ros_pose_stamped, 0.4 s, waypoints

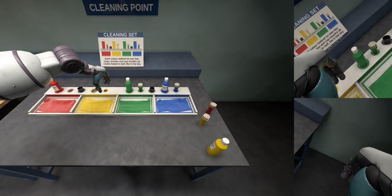R 424 -746 259, 0 0 -100, 98 -20 0, 56, tips 22 20 153, 30 96 155, 6 96 154. L 719 273 215, 0 0 -100, -97 23 0, 64, tips 21 -16 153, 30 -100 155, 6 -100 155. Base. Head 0 46. Camera 201 0 636, 70 0 -72, 0 -100 0
right_pose: {position: {x: 0.4237, y: -0.7465, z: 0.2592}, orientation: {x: -0.774, y: -0.633, z: 0.000, w: 0.000}}
right_gripper: {position: 0.0558}
right_thumb: {thumb_x: 0.0218, thumb_y: 0.0198, thumb_z: 0.1531}
right_index: {index_x: 0.0298, index_y: 0.0960, index_z: 0.1546}
right_middle: {middle_x: 0.0057, middle_y: 0.0959, middle_z: 0.1540}
left_pose: {position: {x: 0.7193, y: 0.2732, z: 0.2146}, orientation: {x: 0.620, y: -0.784, z: 0.001, w: 0.000}}
left_gripper: {position: 0.0637}
left_thumb: {thumb_x: 0.0209, thumb_y: -0.0161, thumb_z: 0.1534}
left_index: {index_x: 0.0298, index_y: -0.1002, index_z: 0.1547}
left_middle: {middle_x: 0.0058, middle_y: -0.1004, middle_z: 0.1545}
base: {forward: 0.0000, left: 0.0000, turn_left: 0.000}
head: {pan: -0.001, tilt: 0.799}

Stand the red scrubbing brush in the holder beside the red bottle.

right_pose: {position: {x: 0.4232, y: -0.7464, z: 0.2591}, orientation: {x: -0.774, y: -0.633, z: -0.001, w: 0.000}}
right_gripper: {position: 0.0555}
right_thumb: {thumb_x: 0.0218, thumb_y: 0.0201, thumb_z: 0.1531}
right_index: {index_x: 0.0300, index_y: 0.0955, index_z: 0.1546}
left_pose: {position: {x: 0.7031, y: 0.1139, z: 0.2103}, orientation: {x: 0.538, y: -0.843, z: 0.002, w: 0.002}}
left_gripper: {position: 0.0641}
left_thumb: {thumb_x: 0.0210, thumb_y: -0.0159, thumb_z: 0.1534}
left_index: {index_x: 0.0298, index_y: -0.1003, index_z: 0.1547}
left_middle: {middle_x: 0.0058, middle_y: -0.1006, middle_z: 0.1545}
base: {forward: -0.0001, left: 0.0001, turn_left: 0.000}
head: {pan: 0.001, tilt: 0.799}
